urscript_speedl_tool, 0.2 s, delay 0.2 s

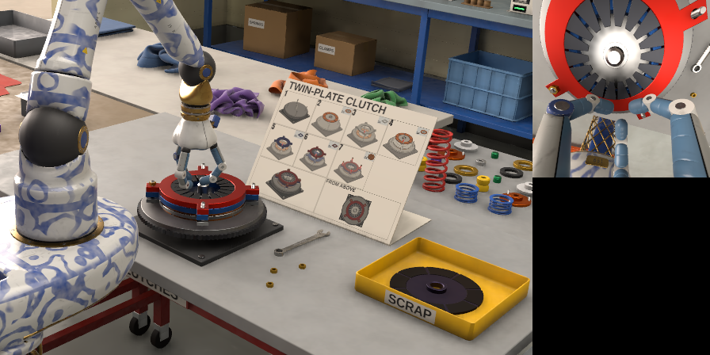R -115 688 1647, -1 100 0, 60 1 -80, 24, tips 0 -20 132, 18 10 133, -17 10 133. Base. Camera 822, 2 37 93, 100 -6 0

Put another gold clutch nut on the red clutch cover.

speedl(in_tool([-0.011, 0.220, 0.033, 0.01, -0.01, -1.64]), a=5)
rq_move(211)
set_thumb([0.000, 0.000, 0.000])
set_index([0.000, 0.000, 0.000])
set_middle([0.000, 0.000, 0.000])
set_base([0.000, 0.000, 0.00])
